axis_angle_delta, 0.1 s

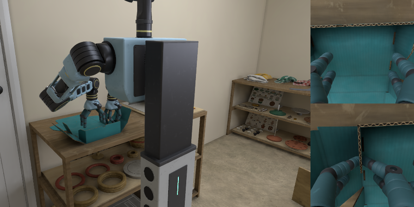R 459 -105 52, -1 0 -100, 2 100 0, 0, tips 19 -8 130, 19 4 130, -19 28 132, -19 -31 130. L 452 29 81, 1 0 -100, 1 100 0, 100, tips 18 58 131, 19 -58 131, -19 -58 131, -19 57 131. Base. Camera -687 622 565, 70 -65 -28, -68 -74 2

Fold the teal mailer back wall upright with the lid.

right position: -0.1 0.0 -0.5; rotation: -0.21 -0.97 -0.12 0.4; thumb: 0.0 2.6 -1.6; index: 0.0 -3.8 -3.5; middle: 0.0 0.0 0.0; ring: 0.0 0.0 0.0
left position: -3.4 0.1 2.8; rotation: 0.05 1.00 0.00 3.4; gripper: 10.0; thumb: 0.0 0.0 0.0; index: 0.0 0.0 -0.1; middle: 0.0 0.0 -0.1; ring: 0.0 0.1 0.0
base: 0.0 0.0 0.0
